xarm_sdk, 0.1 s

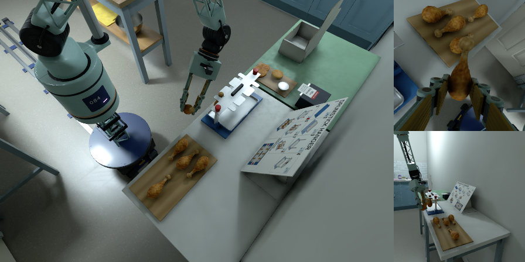R 568 240 109, 10 -63 -77, -77 -54 35, 42. Base. Camera 982 -157 956, -32 35 -88, 74 67 -1
arm.set_servo_cartesian([567.6, 239.6, 109.1, 155.8, -32.5, -41.0])
arm.set_gripper_position(203)
base.move(0.0, 0.0, 0.0)

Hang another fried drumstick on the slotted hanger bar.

arm.set_servo_cartesian([563.1, 266.4, 107.9, 155.5, -39.9, -34.9])
arm.set_gripper_position(167)
base.move(0.1, 0.0, 0.0)
